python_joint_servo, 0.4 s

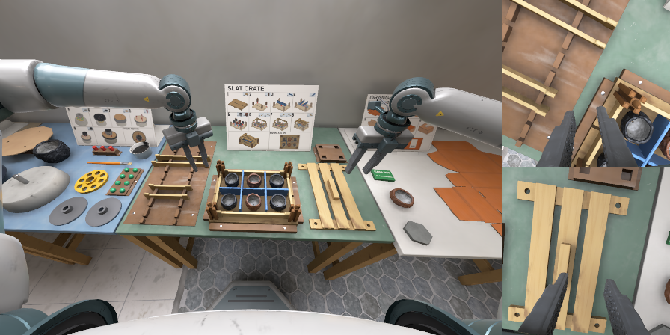R joints 89 66 -85 118 -89 94 -126, 511 -371 139, 0 0 -100, -3 -100 0, 50. L joints 106 40 -108 116 -82 78 -73, 535 183 135, -1 -1 -100, 55 -83 0, 30. Torso joints 685. Base. Head 0 49. Camera 133 -1 583, 66 0 -75, 0 -100 0
right.servo_j([1.559, 1.147, -1.486, 2.064, -1.545, 1.637, -2.193])
right.gripper.move(0.050)
left.servo_j([1.844, 0.702, -1.880, 2.025, -1.430, 1.360, -1.278])
left.gripper.move(0.030)
torso.move(0.685)
base.move(0.000, 0.000, 0.000)
head.move(0.000, 0.850)

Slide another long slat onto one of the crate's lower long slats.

right.servo_j([1.557, 1.147, -1.487, 2.064, -1.547, 1.636, -2.193])
left.servo_j([1.849, 0.730, -1.909, 1.909, -1.423, 1.357, -1.079])
